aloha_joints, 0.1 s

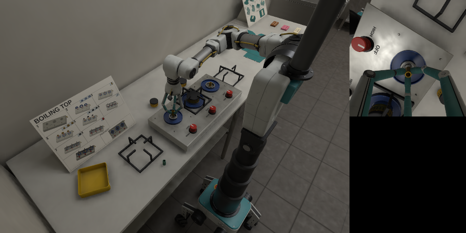R joints 73 25 -92 121 71 -90 96, 429 21 113, 0 0 -100, 100 0 0, 10, tips 0 -11 199, 11 6 199, -9 5 199. Torso joints 496. Base. Camera -93 636 946, 43 -52 -73, -76 -65 1
[1.266, 0.445, -1.606, 2.109, 1.246, -1.576, 1.673, 0.06, 0.000, -0.011, 0.199, 0.011, 0.006, 0.199, -0.009, 0.005, 0.199, 0.496, 0.000, 0.000, 0.000]

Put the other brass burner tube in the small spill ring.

[1.257, 0.448, -1.613, 2.109, 1.230, -1.566, 1.670, 0.00, 0.000, -0.002, 0.196, -0.002, -0.001, 0.193, 0.003, -0.001, 0.194, 0.496, 0.000, 0.000, 0.000]
